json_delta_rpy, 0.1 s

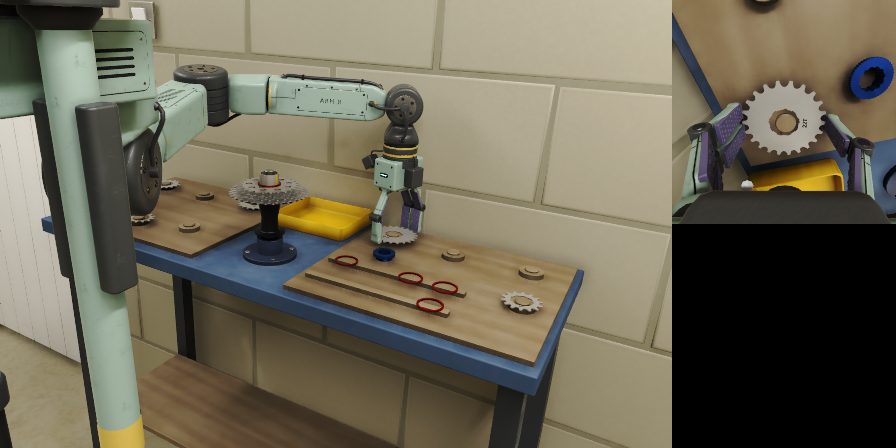R 748 -155 28, 0 0 -100, -97 25 0, 91. Base. Camera -208 -580 424, 81 47 -35, 51 -86 3

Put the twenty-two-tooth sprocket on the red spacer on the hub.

{"arm": {"position": {"x": -2.9, "y": 2.5, "z": 10.3}, "rotation": {"roll": 0.0, "pitch": 0.0, "yaw": 0.5}, "grip": 0.69}}
